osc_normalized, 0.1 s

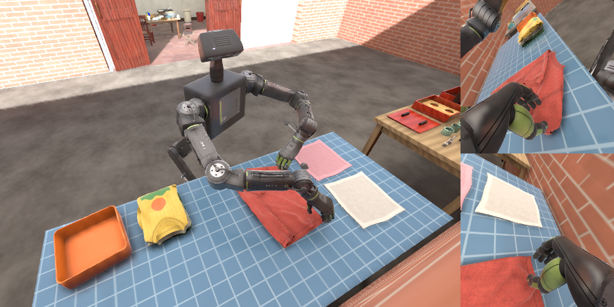R 658 -126 843, 0 1 -100, 89 45 0, 35, tips 15 22 124, 21 71 126, 4 72 125, -13 73 122, -27 74 109. L 414 41 844, -1 1 -100, 23 97 1, 36, tips 15 -21 125, 21 -72 126, 4 -72 125, -13 -72 121, -27 -75 109. Base. Camera 672 -717 1607, -46 58 -68, 78 62 0

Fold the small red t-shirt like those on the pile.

[0.013, 0.007, -0.052, 0.000, 0.000, 0.000, 0.27, 0.000, 0.000, 0.000, 0.000, 0.000, 0.000, 0.000, 0.000, 0.000, 0.000, 0.000, 0.000, 0.000, 0.000, 0.000, -0.005, 0.003, -0.051, -0.006, -0.002, -0.019, 0.25, 0.000, 0.000, 0.000, 0.000, 0.000, 0.000, 0.000, 0.000, 0.000, 0.000, 0.000, 0.000, 0.000, 0.000, 0.000, 0.000, 0.000, 0.000]
